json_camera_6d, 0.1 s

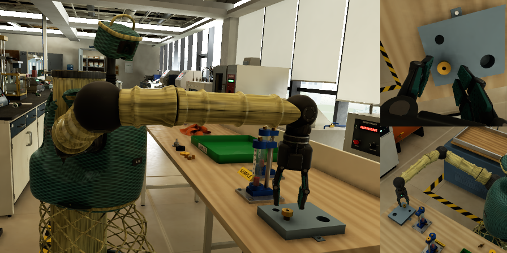R 261 190 825, -6 98 17, 97 10 -22, 50. Base. Camera 1216, 5 -99 -16
{"arm": {"position": [0.261, 0.190, 0.825], "rotation": [0.237, -0.152, 0.959, 0.970, 0.097, -0.225], "gripper": 0.050}, "base": [0.000, 0.000, 0.000]}

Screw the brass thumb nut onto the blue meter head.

{"arm": {"position": [0.261, 0.210, 0.828], "rotation": [0.237, -0.150, 0.960, 0.970, 0.089, -0.226], "gripper": 0.050}, "base": [0.000, 0.000, 0.000]}
